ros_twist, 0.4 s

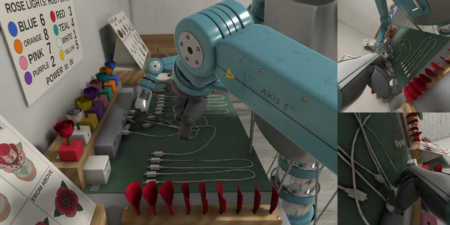R 546 -221 24, 46 -6 -88, 1 100 -7, 2, tips 19 34 107, 19 57 109, 7 44 63. L 378 220 259, 25 0 -97, 0 100 0, 8, tips 17 -30 106, 18 -63 108, 6 -44 74. Base. Camera 388 608 512, 3 -88 -48, -100 -1 -3

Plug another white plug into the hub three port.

right_twist: {linear: {x: 0.024, y: 0.051, z: -0.015}, angular: {x: -0.01, y: -0.04, z: 0.18}}
right_gripper: {position: 0.000}
right_thumb: {thumb_x: 0.000, thumb_y: 0.000, thumb_z: 0.000}
right_index: {index_x: 0.000, index_y: 0.000, index_z: 0.000}
right_middle: {middle_x: 0.000, middle_y: 0.000, middle_z: 0.000}
left_twist: {linear: {x: 0.000, y: 0.000, z: 0.000}, angular: {x: 0.00, y: 0.00, z: 0.00}}
left_gripper: {position: 0.009}
left_thumb: {thumb_x: 0.000, thumb_y: 0.000, thumb_z: 0.000}
left_index: {index_x: 0.000, index_y: 0.000, index_z: 0.000}
left_middle: {middle_x: 0.000, middle_y: 0.000, middle_z: 0.000}
cmd_vel: {linear: {x: 0.000, y: 0.000}, angular: {z: 0.000}}
